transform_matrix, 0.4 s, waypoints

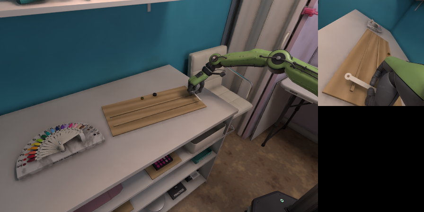R 454 -690 37, 3 1 -100, 100 0 3, 0, tips 17 35 107, 19 55 108, 6 44 70, -10 40 62. Base. Camera 939 68 659, -26 -72 -64, -95 30 4
matrix: 0.005 0.999 0.034 0.454 1.000 -0.005 0.013 -0.690 0.013 0.034 -0.999 0.037; gripper: 0.000; thumb: 0.017 0.035 0.107; index: 0.019 0.055 0.108; middle: 0.006 0.044 0.070; ring: -0.010 0.040 0.062
base: 0.000 0.000 0.000

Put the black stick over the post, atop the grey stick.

matrix: 0.233 0.904 0.358 0.504 0.967 -0.176 -0.184 -0.706 -0.104 0.389 -0.916 0.047; thumb: 0.017 0.036 0.106; index: 0.019 0.054 0.108
